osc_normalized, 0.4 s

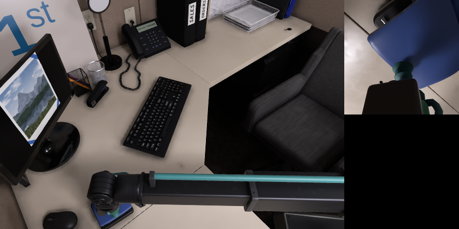R 989 80 786, 0 0 -100, 34 -94 0, 40. Camera 781 333 1563, 7 -67 -74, -99 -10 0

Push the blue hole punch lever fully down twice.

[0.000, -0.001, -0.009, 0.000, 0.000, -0.001, -1.00]
